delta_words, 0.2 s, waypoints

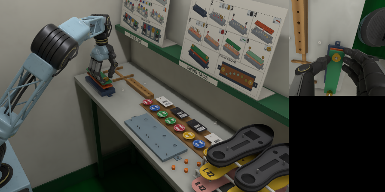R -208 680 1363, 1 100 0, -78 1 -63, 36, tips 0 -31 176, 30 28 178, 0 28 178, -30 28 178. Base. Camera 783, 0 51 86, 100 1 0

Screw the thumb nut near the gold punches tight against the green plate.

R near 1 tipaway 0 close 13t500508500i500493500m500492500r500493500 B500500500
